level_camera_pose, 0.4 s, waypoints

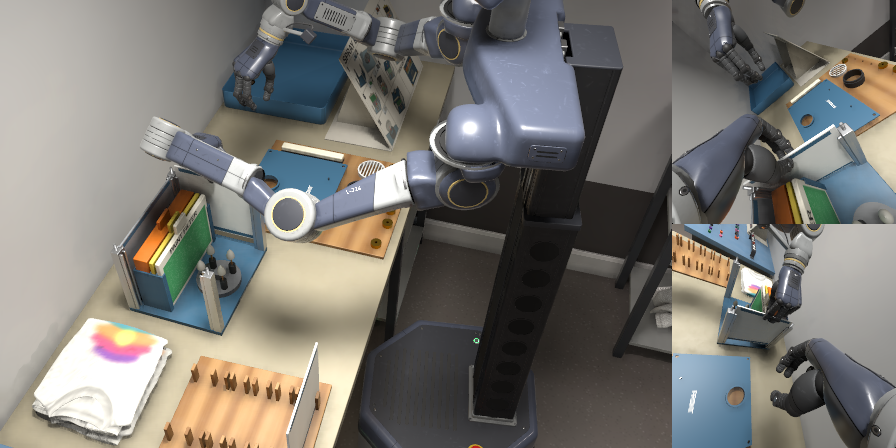R -178 972 1332, 0 100 0, -76 0 -65, 27, tips 15 25 125, 24 67 125, 6 68 125, -10 40 66, -22 39 60. L -268 1040 1151, 3 100 8, -32 8 -95, 0, tips 15 -39 124, 24 -53 125, 7 -53 125, -10 -43 56, -22 -42 51. Base. Camera 2055, 0 72 69, 100 0 0
R455743583500600500424500435027t500500500i500500500m500500500r500500500l500500500 L433760538503600508468508405000t500500500i500500500m500500500r500500500l500500500 B500500500

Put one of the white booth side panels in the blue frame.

R456743583500600500424500435027 L433766538503600508468508405000t500488496i499506498m499507497
